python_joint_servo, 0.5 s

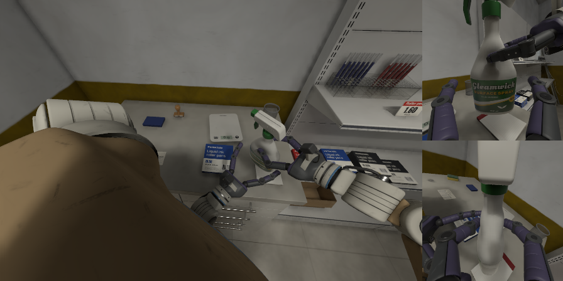R joints 46 0 -46 87 -54 -13 117, 383 172 232, 7 95 -31, 95 2 30, 36, tips 0 -28 145, 0 25 146. L joints -28 6 -38 113 36 26 82, 356 177 176, 96 3 27, 3 -100 0, 126, tips 0 74 146, 0 -74 147. Torso joints 589. Camera 66 61 585, 42 51 -76, 77 -64 0
right.servo_j([0.810, 0.008, -0.800, 1.518, -0.934, -0.229, 2.044])
right.gripper.move(0.036)
right.move_thumb(0.000, -0.028, 0.145)
right.move_index(0.000, 0.025, 0.146)
left.servo_j([-0.482, 0.112, -0.659, 1.971, 0.622, 0.447, 1.427])
left.gripper.move(0.126)
left.move_thumb(0.000, 0.074, 0.146)
left.move_index(0.000, -0.074, 0.147)
torso.move(0.589)

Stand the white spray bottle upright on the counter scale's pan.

right.servo_j([0.811, 0.010, -0.799, 1.521, -0.934, -0.229, 2.044])
right.gripper.move(0.021)
right.move_thumb(0.000, 0.005, 0.131)
right.move_index(0.000, -0.024, 0.117)
left.servo_j([-0.417, 0.097, -0.638, 1.969, 0.605, 0.364, 1.413])
left.gripper.move(0.105)
left.move_thumb(0.000, 0.060, 0.146)
left.move_index(0.000, -0.061, 0.146)
